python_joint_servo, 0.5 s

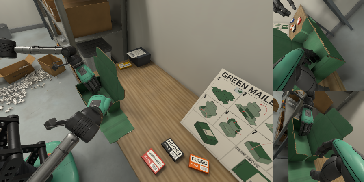R joints 16 51 -12 107 85 -58 -44, 490 -212 927, 21 22 -95, 50 82 29, 40, tips 15 19 124, 24 74 125, 7 74 125, -10 41 66, -21 40 59. L joints 48 30 -54 83 72 -61 -59, 529 61 824, 23 4 -97, -2 100 3, 80, tips 15 1 124, 21 -95 126, 4 -94 125, -13 -94 122, -27 -95 107. Torso joints 288. Base. Camera 419 -568 1394, 39 58 -72, 83 -56 1
right.servo_j([0.282, 0.884, -0.208, 1.872, 1.490, -1.012, -0.770])
right.gripper.move(0.040)
right.move_thumb(0.015, 0.019, 0.124)
right.move_index(0.024, 0.074, 0.125)
right.move_middle(0.007, 0.074, 0.125)
right.move_ring(-0.010, 0.041, 0.066)
right.move_little(-0.021, 0.040, 0.059)
left.servo_j([0.834, 0.531, -0.940, 1.456, 1.250, -1.058, -1.037])
left.gripper.move(0.080)
left.move_thumb(0.015, 0.001, 0.124)
left.move_index(0.021, -0.095, 0.126)
left.move_middle(0.004, -0.094, 0.125)
left.move_ring(-0.013, -0.094, 0.122)
left.move_little(-0.027, -0.095, 0.107)
torso.move(0.288)
base.move(0.000, 0.000, 0.000)

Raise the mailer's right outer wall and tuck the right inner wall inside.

right.servo_j([0.283, 0.883, -0.209, 1.870, 1.491, -1.013, -0.770])
right.move_middle(0.006, 0.074, 0.125)
left.servo_j([0.899, 0.453, -0.938, 1.311, 1.345, -1.200, -1.033])
left.gripper.move(0.081)
